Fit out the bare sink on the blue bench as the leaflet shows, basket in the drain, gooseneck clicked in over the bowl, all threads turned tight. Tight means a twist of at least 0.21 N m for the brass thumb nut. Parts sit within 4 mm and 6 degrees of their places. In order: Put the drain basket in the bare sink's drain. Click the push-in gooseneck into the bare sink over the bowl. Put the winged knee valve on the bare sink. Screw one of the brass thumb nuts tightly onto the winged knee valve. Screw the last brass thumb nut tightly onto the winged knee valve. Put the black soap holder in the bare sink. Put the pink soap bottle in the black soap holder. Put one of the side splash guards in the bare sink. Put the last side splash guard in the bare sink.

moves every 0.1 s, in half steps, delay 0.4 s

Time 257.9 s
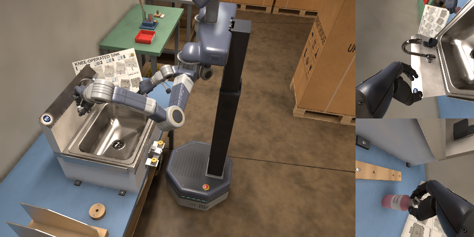C544 R451766584472585545415500447017t515531624i524563625m506561625r490540560l479539555e548744617 L406678448443582493526510404037t515479624i524427625m506427625r490459566l478461560e496684442

R492424480499492502500
R487416472500488500500r500501499l500501499
R482412464500484500500
R478410458500484500500
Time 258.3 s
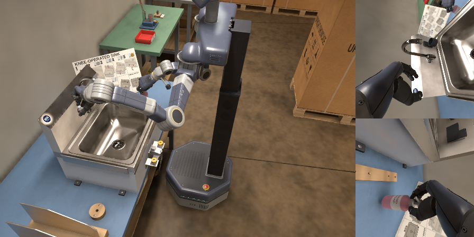C544 R450757583472585545415500447016t515531624i524563625m506561625r490540558l479540553e544745617 L406678449443582493526510404037t515479624i524427625m506427625r490459566l478461560e496684442

R478410454498484499500t501520493r499501499l500501499
R474414452498484499500
R473418451500484500500
R473418447499482502500
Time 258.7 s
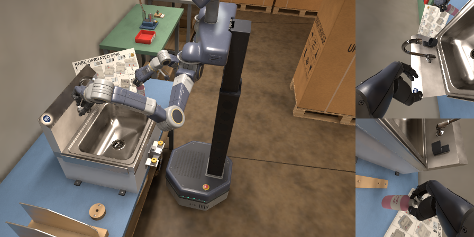C544 R446738576467585542421500438016t515531624i524563625m506561625r490541557l478541552e529744612 L406678448443582493526510404037t515479624i524427625m506427625r490459566l478461560e496684442

R470420443499482502500
R468424442500484500500
R466426441498484499500
R465428439497482501500
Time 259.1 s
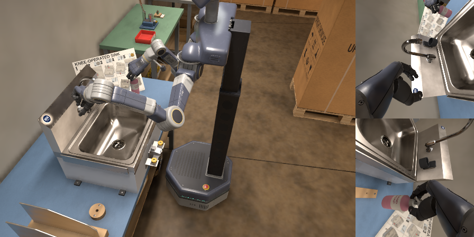C544 R440719565462585537430500429016t515531624i524563625m506561625r490542556l478542551e508736604 L406678448443582493526510404037t515479624i524427625m506427625r490459566l478461560e496684442

R464430438499482502500
R464434438499480502500
R459436438497480501500
R456440434497478501500
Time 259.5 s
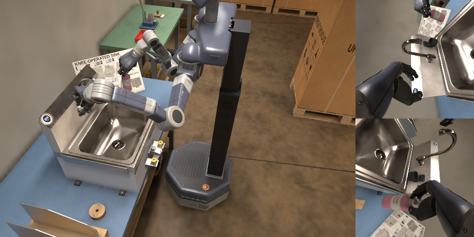C544 R431703551458585532440500420016t515531624i524563625m506561625r490542556l478542551e493722594 L406678448443582493526510404037t515479624i524427625m506427625r490459566l478461560e497684442

R454444435497474501500
R451452436497472501500
R456468450496472503500
R460488467498474504500
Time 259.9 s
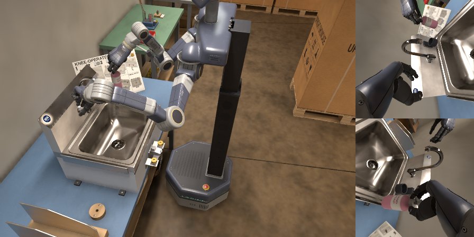C544 R422689536454585525453500412016t515531624i524563625m506561625r490542556l478542551e484706586 L406678448443582493526510404037t515479624i524427625m506427625r490459566l478461560e497684442

R465506485499482502500
R467518499497490501500
R472522507
R479520507
